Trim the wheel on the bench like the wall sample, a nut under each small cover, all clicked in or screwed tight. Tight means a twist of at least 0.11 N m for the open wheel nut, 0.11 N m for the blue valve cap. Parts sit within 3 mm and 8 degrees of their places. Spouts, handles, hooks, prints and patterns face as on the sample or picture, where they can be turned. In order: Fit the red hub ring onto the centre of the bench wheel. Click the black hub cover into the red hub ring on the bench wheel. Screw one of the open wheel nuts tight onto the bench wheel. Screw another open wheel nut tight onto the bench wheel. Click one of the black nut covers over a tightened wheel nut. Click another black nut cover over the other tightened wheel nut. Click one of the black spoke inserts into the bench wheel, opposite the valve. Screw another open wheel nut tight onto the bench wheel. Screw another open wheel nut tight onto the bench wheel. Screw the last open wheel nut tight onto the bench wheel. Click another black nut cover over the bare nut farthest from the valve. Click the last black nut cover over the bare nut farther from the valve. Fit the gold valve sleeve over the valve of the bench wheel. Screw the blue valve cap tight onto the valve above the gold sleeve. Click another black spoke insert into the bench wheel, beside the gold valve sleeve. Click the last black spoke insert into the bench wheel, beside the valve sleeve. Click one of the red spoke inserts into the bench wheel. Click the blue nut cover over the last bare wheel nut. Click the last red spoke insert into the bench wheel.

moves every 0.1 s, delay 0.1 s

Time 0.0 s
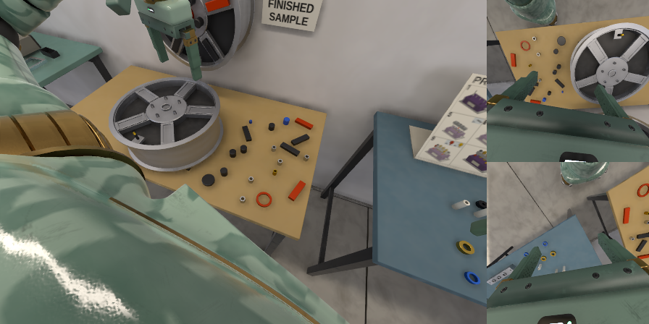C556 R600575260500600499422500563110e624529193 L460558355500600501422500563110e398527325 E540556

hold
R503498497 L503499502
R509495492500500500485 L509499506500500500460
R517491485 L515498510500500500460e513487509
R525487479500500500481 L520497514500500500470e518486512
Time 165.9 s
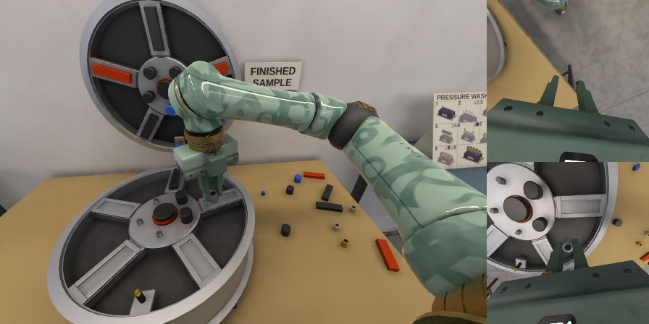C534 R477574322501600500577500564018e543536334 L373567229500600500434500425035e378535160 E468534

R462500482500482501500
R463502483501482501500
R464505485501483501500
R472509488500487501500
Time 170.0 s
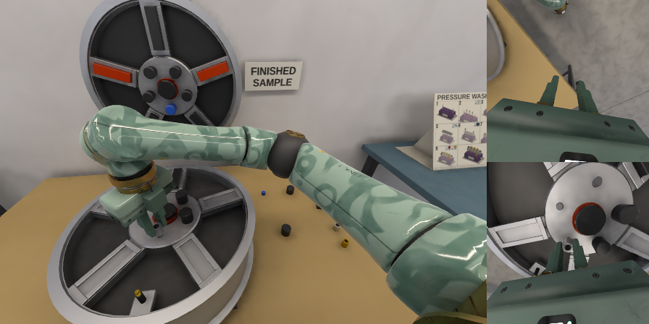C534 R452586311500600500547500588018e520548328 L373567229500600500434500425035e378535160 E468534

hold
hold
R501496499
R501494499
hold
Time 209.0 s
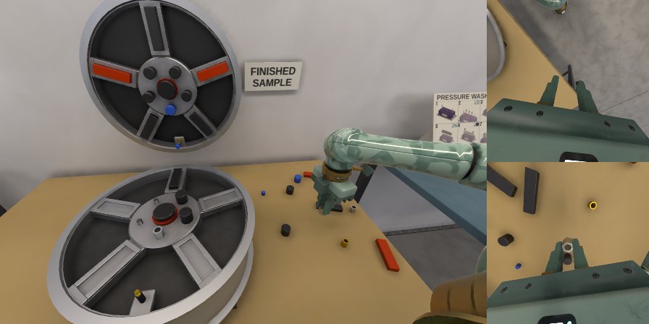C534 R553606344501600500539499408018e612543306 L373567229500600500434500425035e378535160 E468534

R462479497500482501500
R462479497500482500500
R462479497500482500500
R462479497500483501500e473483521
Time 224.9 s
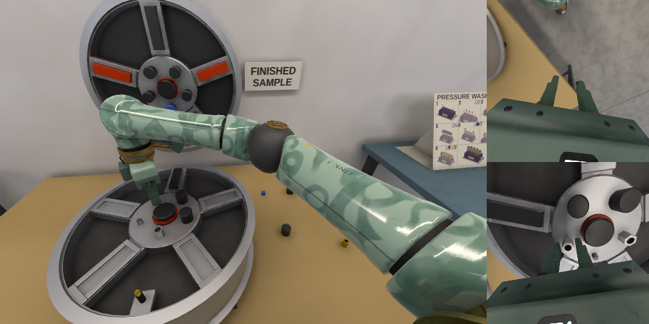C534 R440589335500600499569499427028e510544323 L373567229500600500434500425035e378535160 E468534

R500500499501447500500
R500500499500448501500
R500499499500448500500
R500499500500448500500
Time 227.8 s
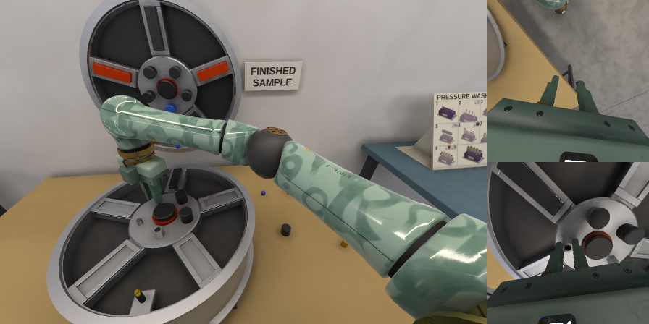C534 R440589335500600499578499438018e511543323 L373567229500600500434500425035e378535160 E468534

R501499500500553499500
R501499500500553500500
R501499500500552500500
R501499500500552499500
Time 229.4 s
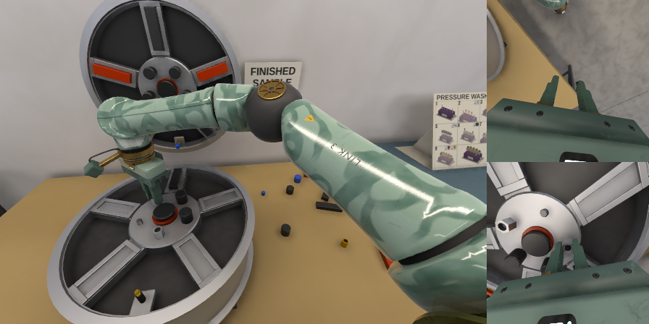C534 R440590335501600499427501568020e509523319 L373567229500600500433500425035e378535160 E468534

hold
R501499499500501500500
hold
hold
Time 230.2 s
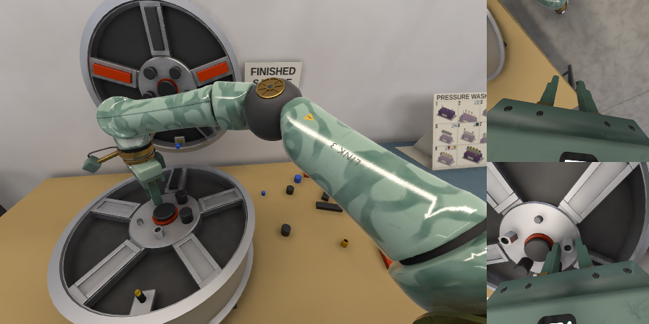C534 R440590335501600499417501555028e510524319 L373567229500600500434500425035e378535160 E468534

R501499499500448500500
R501499500500448500500
R500500500500448500500
R500500499500448500500
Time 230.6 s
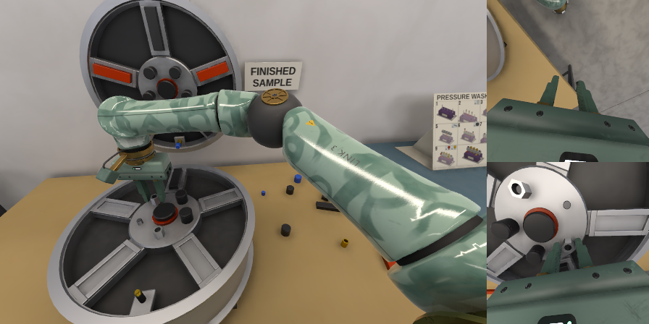C534 R440590335501600499402500479028e511529322 L373567229500600500434500425035e378535160 E468534

R500500499500447500500
R501500500500447500500
R501499500500448500500
R500499500500448500500
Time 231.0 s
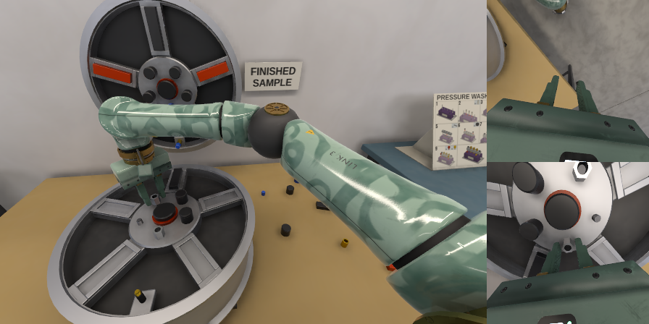C534 R440590335500600499448500414028e511535323 L373567229500600500434500425035e378535160 E468534

R500500500500448500500
R501500499500448500500e500508501
R501500499500448500500
R500500500500448500500
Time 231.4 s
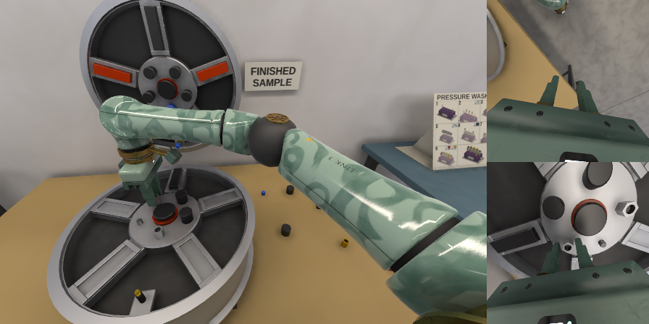C534 R440590335501600499526499403028e511539323 L373567229500600500434500425035e378535160 E468534

R500499500500448500500
R500499499501447500500
R500500499500448500500
R501500499500448500500
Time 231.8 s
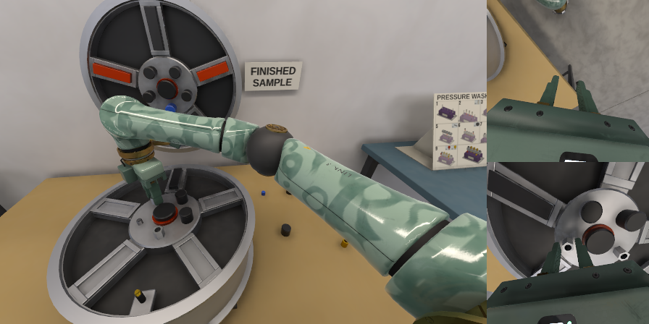C534 R440589335501600499587499451028e510545323 L373567229500600500434500425035e378535160 E468534

R501500499500447500500
R500499500500447500500
R500500500500448501500
R500500500500448501500
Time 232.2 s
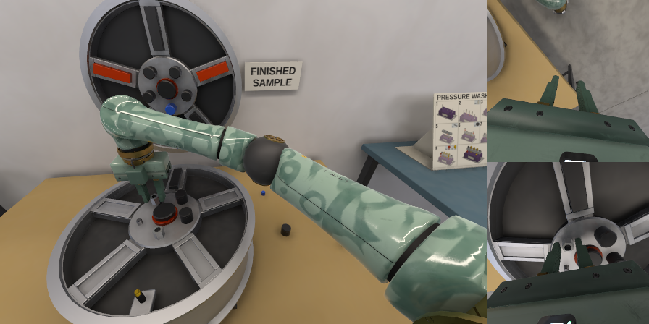C534 R440590335500600499596500529028e509550322 L373567229500600500434500425035e378535160 E468534

R501499500500448500500
R501500499500448500500
R500500499500451500500
R500500499500470500500
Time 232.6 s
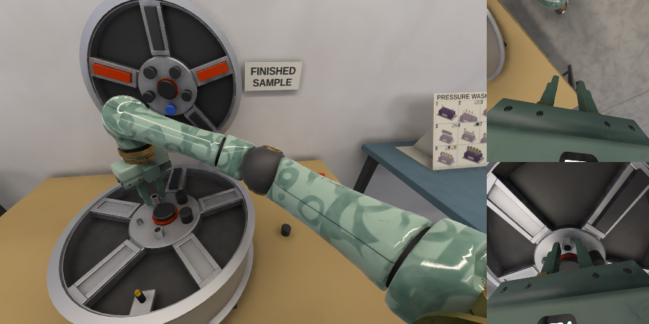C534 R440590335501600499547501588028e508554320 L373567229500600500434500425035e378535160 E468534

R500499500501490500500
hold
R501499499500500500472
hold
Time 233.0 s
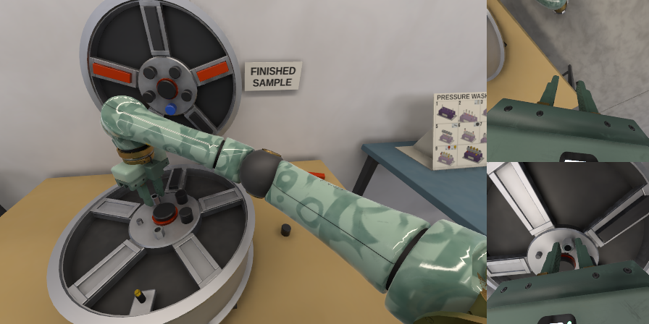C534 R440589335501600499538500592020e508554320 L373567229500600500434500425035e378535160 E468534

hold
hold
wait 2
R500500500500523500500
R500500500500545500500
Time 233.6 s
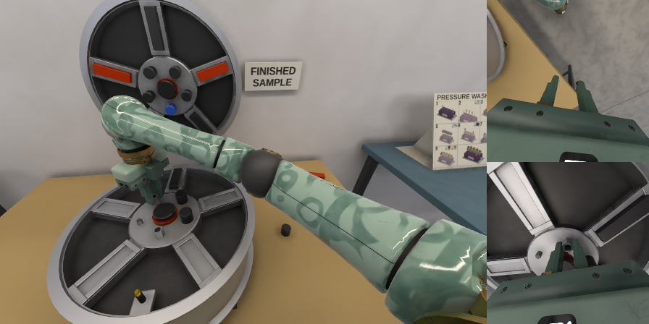C534 R440589335501600499551500586018e508553320 L373567229500600500434500425035e378535160 E468534

R500500500500552500500
R500500500500552500500
R500500500500552500500
R500500500500552500500
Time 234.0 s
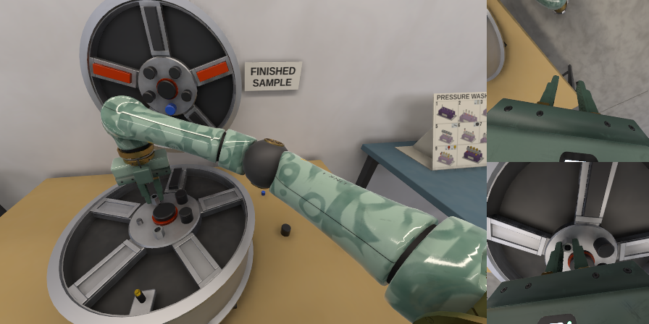C534 R440590335501600499597500523018e509549322 L373567229500600500433500425035e378535160 E468534

R500500500500553500500
R500500500500553500500
R500500500500552500500
R500500500500552500500
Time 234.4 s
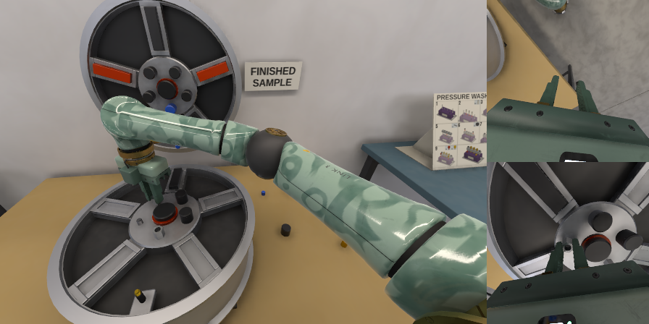C534 R440590335500600499584499446018e510544323 L373567229500600500434500425035e378535160 E468534

R500500500500552500500
R501500500500552500500
R501500500500553500500
R501500500500553499500
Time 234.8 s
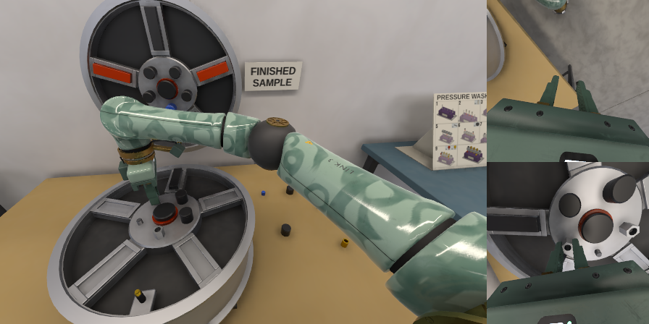C534 R440590335500600499519499402018e511539323 L373567229500600500434500425035e378535160 E468534

R500500500500552500500
R500500500500552500500
R501500500500552500500
R501500500500552500500
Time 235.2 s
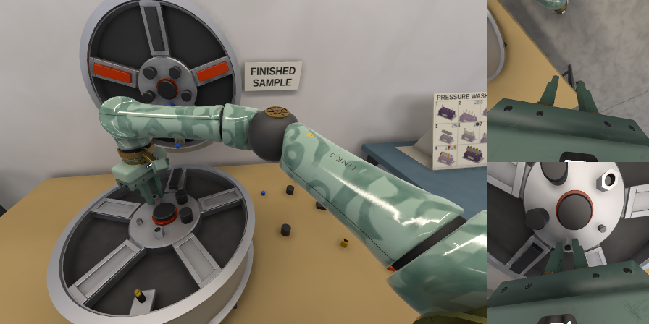C534 R440590335500600500442500418018e511534323 L373567229500600500434500425035e378535160 E468534

R501500500500553500500
R500500500500553500500
R500500500500552500500
R500500500500552500500e497485495
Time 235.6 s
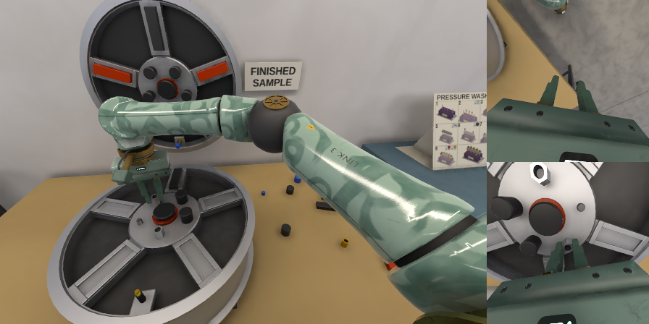C534 R440590335500600500401500485018e511529322 L373567229500600500434500425035e378535160 E468534

R500500500500553500500
R500500500500553500500
R500500500500552500500
R500500500500548500510
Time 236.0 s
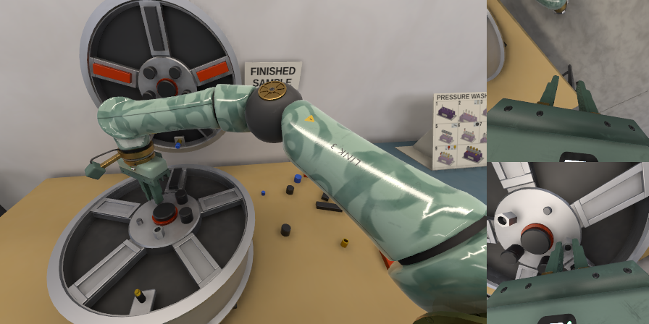C534 R440590335501600499421501561018e510524319 L373567229500600500434500425035e378535160 E468534

R500499500500530500500
R500499500
R501499499500501500500
hold
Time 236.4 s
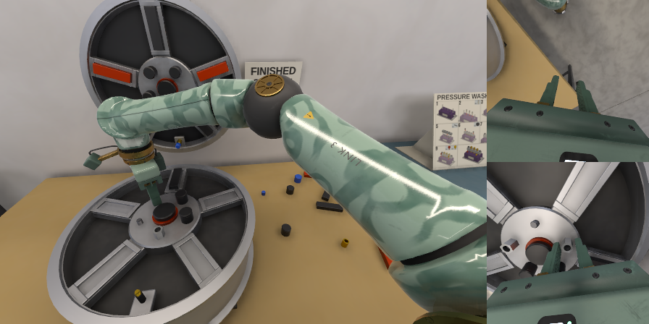C534 R440590335501600499440501580028e509522319 L373567229500600500434500425035e378535160 E468534

hold
hold
R500500500500477500500
R500500500500455500500
R501500500500448500500
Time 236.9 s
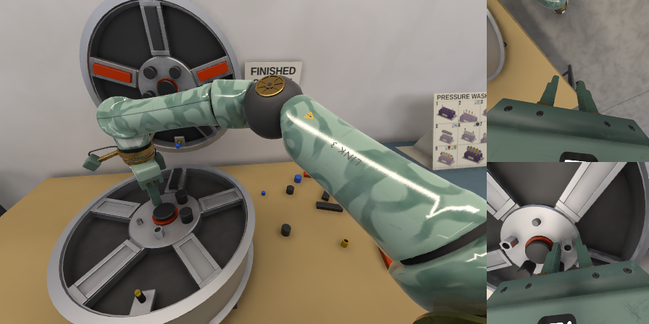C534 R440590335501600499423501563028e510525320 L373567229500600500433500425035e378535160 E468534

R501500500500448500500e502509504
R500499500500448500500
R500499499500448500500
R501500499500448500500
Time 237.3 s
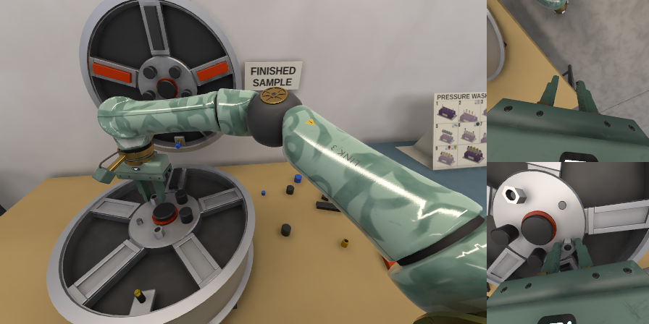C534 R440590335501600499401501489028e511529322 L373567229500600500434500425035e378535160 E468534

R501500500500447500500
R500500500500447500500
R500500500500448500500
R501500500500448500500
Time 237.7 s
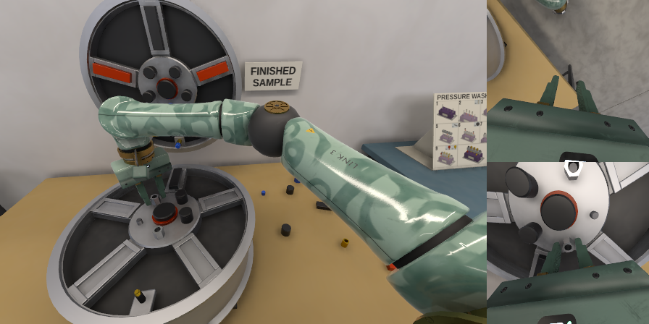C534 R440590335500600499440500420028e511535323 L373567229500600500434500425035e378535160 E468534

R501499499500448500500
R500499499500448500500
R500500499500448500500e499508500
R500500499500448500500
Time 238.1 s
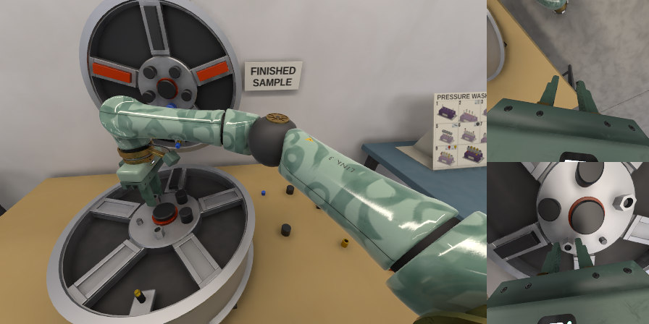C534 R440590335500600499515499401028e511540323 L373567229500600500434500425035e378535160 E468534

R501499500500447500500
R501500500500447500500
R500500500500448500500
R500500500500448501500
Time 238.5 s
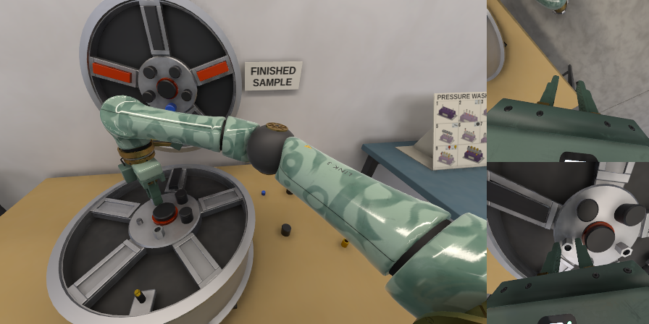C534 R440590335501600499582499443028e510545323 L373567229500600500434500425035e378535160 E468534

R500500499500448501500
R501499499501448500500
R500499499501448500500
R500500500500448500500
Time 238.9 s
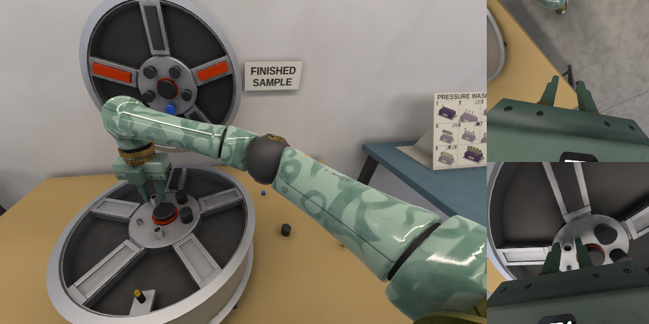C534 R440589335500600499598500519028e509549322 L373567229500600500434500425035e378535160 E468534

R501500500500447500500
R501500499500447500500
R500499499500451500500
R500500500500470500500
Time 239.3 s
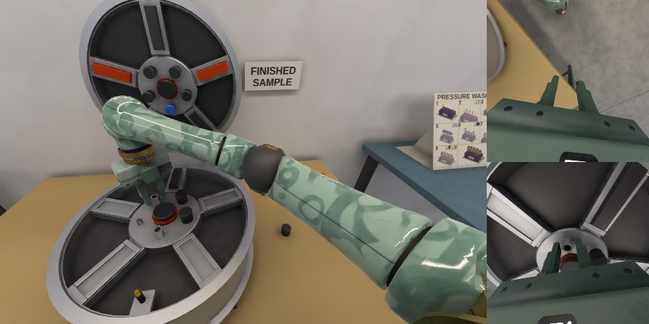C534 R440590335501600499554500584028e508554320 L373567229500600500434500425035e378535160 E468534

hold
hold
R500499499500500500472
hold
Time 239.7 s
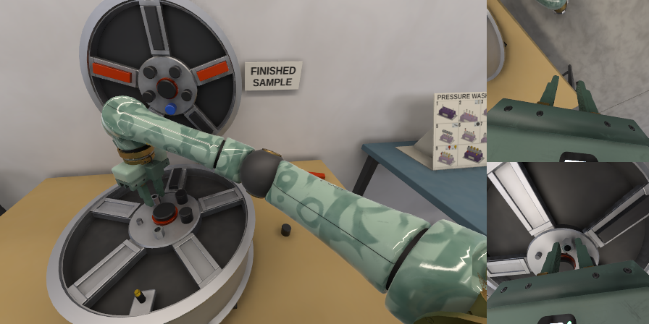C534 R440590335501600499539501592028e507554320 L373567229500600500434500425035e378535160 E468534

hold
hold
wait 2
R501500499500523500500
R501500499500545500500
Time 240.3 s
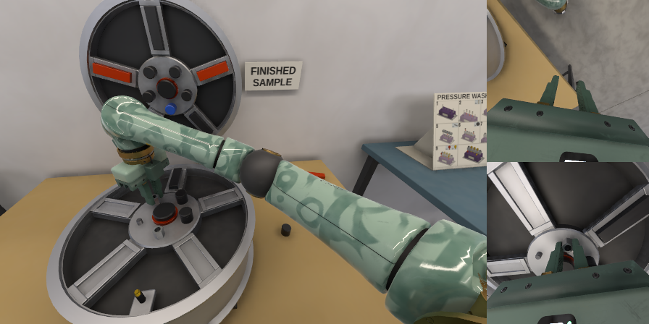C534 R440590335501600499543500590018e508553320 L373567229500600500434500425035e378535160 E468534

R501500499500551500500
R501500499500552500500
R500500499500552500500
R500500499500552500500
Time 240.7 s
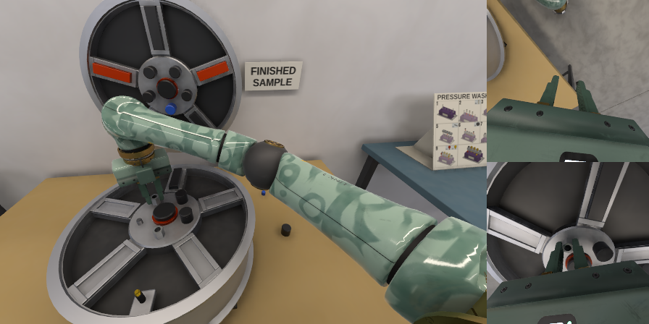C534 R440590335500600499594500534018e510549322 L373567229500600500433500425035e378535160 E468534

R500500499500552500500
R500500500500552500500
R500500500500552500500
R500500500500552499500
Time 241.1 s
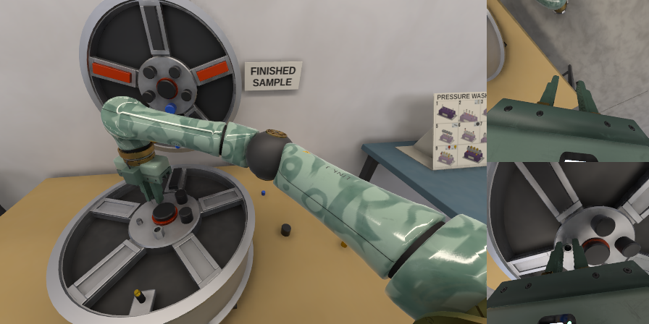C534 R440590335500600499590500456018e511544323 L373567229500600500434500425035e378535160 E468534

R500500500500552500500
R500500500500552500500
R500500500500552500500
R500500500500552500500
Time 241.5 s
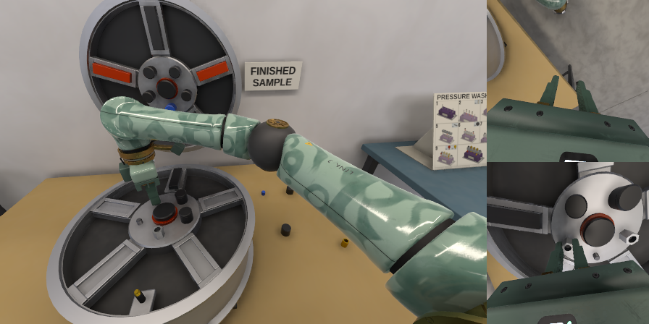C534 R440590335500600499531499405018e511539323 L373567229500600500434500425035e378535160 E468534

R500499500500551500500
R500499500500551500500
R500499500500552500500
R500499500500552500500
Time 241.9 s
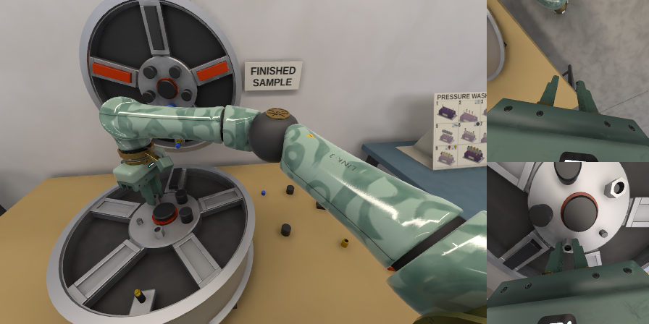C534 R440590335500600500454500411018e511534323 L373567229500600500434500425035e378535160 E468534

R500499500500552500500
R500499500500552500500
R500499500500552500500
R500499500500549500500
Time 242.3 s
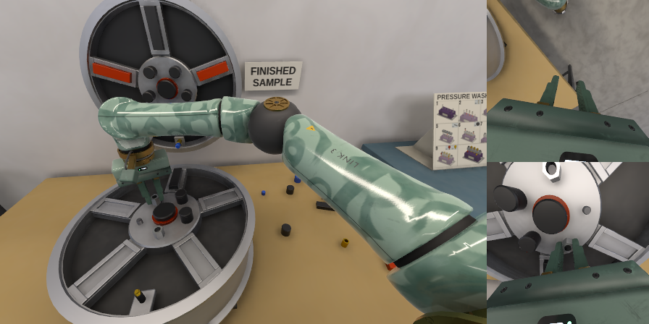C534 R440590335501600500404500471018e511529322 L373567229500600500434500425035e378535160 E468534

R500499500500537500500
R500499500500525500500e498490496
R500499500500520500500
R500499500500518500500
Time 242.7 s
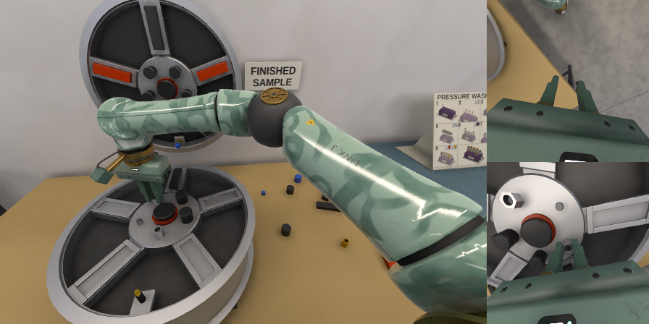C534 R440590335501600500403501522018e510526320 L373567229500600500434500425035e378535160 E468534

R500499500500518500500
R500499500500518500500
R500499500500514500500
R500499500500509500500
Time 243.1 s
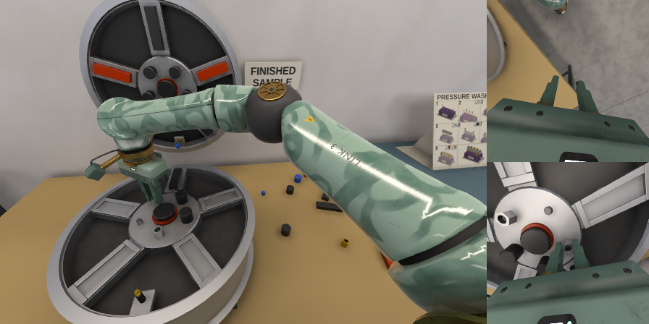C534 R440590335501600499412501547018e510524320 L373567229500600500433500425035e378535160 E468534

R500499500500507500500
R500499500500499500500
hold
hold
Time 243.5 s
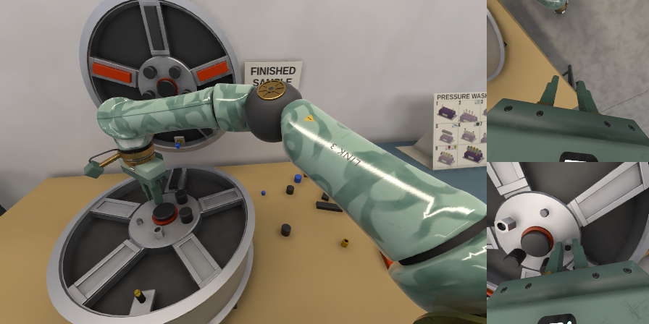C534 R440590335501600499414501550018e510524320 L373567229500600500434500425035e378535160 E468534

hold
hold
R500499500500499500510
R500499500500499500509
hold
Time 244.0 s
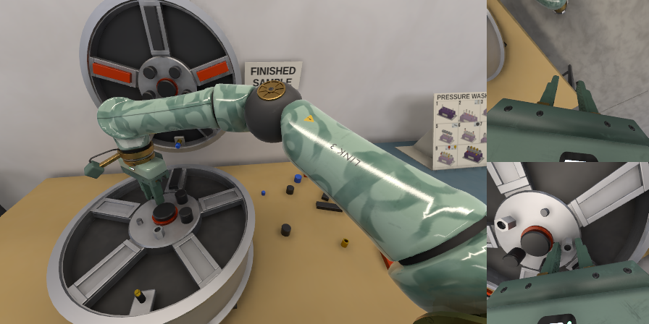C534 R440590335501600499413501550027e510524320 L373567229500600500434500425035e378535160 E468534

R501500499
R501499499
R501491499
R504483500500499500500
R520481503500494500500
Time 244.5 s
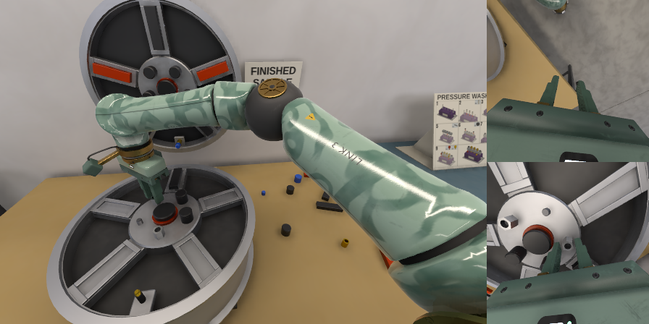C534 R441586335501600499413501549027e511522320 L373567229500600500434500425035e379535160 E468534

R537483506500487500500
R548490508500483500500
R552496509500483500500
R553498509500482500500
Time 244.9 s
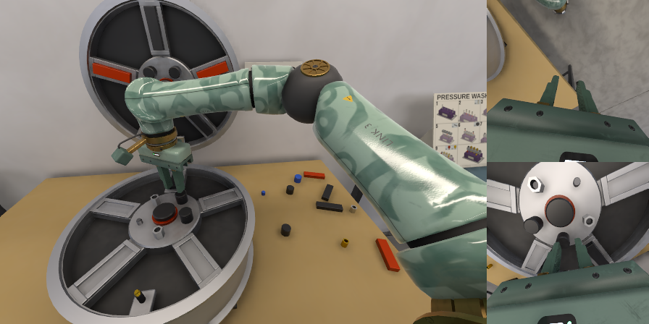C534 R460582339500600500404500529027e531518327 L373567229500600500433500425035e378535160 E468534

R554499509500482499503
R554500509499482499500
R554501509499482499500
R554503509500482499500
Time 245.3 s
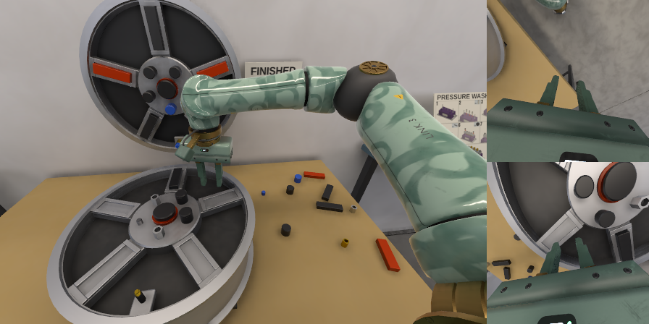C534 R483582343500600500400500501030e554521331 L373567229500600500433500425035e378535160 E468534

R553505508500482500500
R553507508500482500500
R553510509499482499503
R553513509499482499500
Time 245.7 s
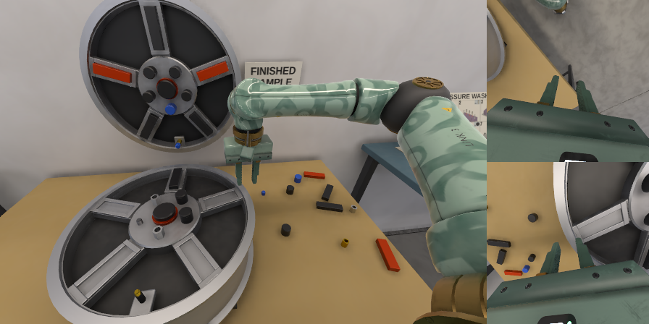C534 R506585347500600500403500474033e576527329 L373567229500600500433500425035e378535160 E468534

R552515509500482499500
R551516508500482499500
R551516508500482499500
R551517509500483499500
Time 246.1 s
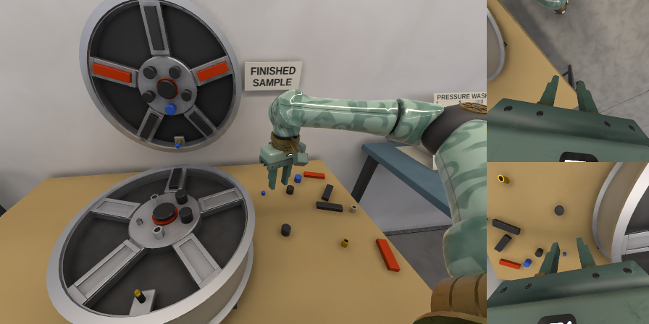C534 R528591351500600500414500449033e594536322 L373567229500600500434500425035e378535160 E468534

R550517509500483500500
R550516508500482500500
R550516508500482499503
R550516508500483499500
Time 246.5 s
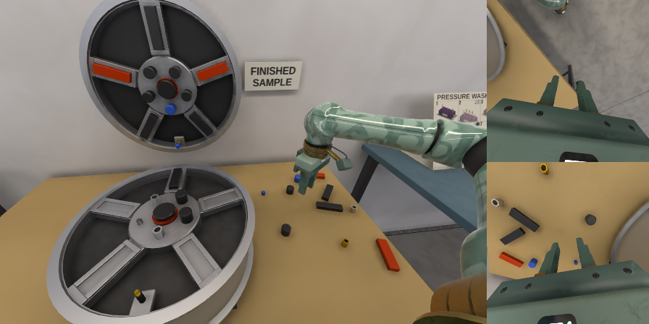C534 R551599356500600499431499428036e607542311 L373567229500600500434500425035e378535160 E468534

R550517508500483500500
R550517509500482500500
R550516509501482499500
R549516508501482499500
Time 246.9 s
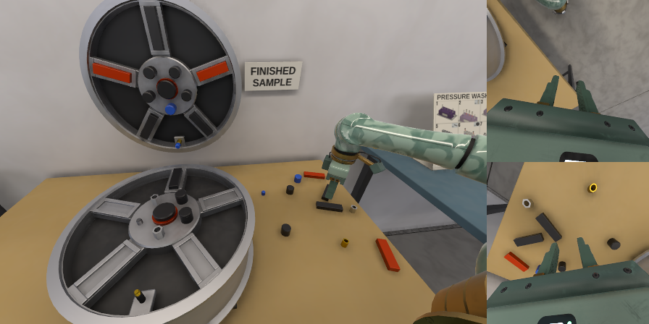C534 R573607360500600499453499412036e615544302 L373567229500600500434500425035e378535160 E468534

R548517508500482499500
R543518507500484500500
R537517506500486500500
R528517505501490499500e501504497
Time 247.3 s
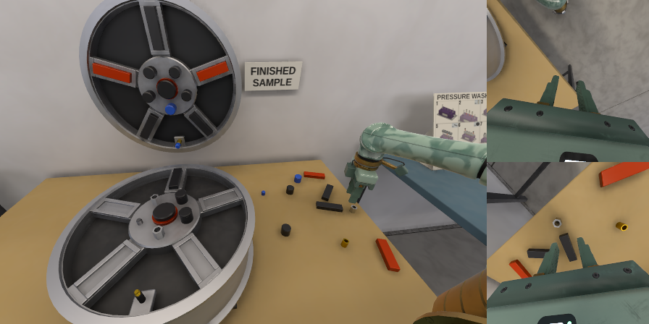C534 R592614363500600498476498403036e618545298 L373567229500600500434500425035e378535160 E468534

R518517503501493499500e499504500
R509513502e498502501
R503508501e498500502
R500504500e499501501
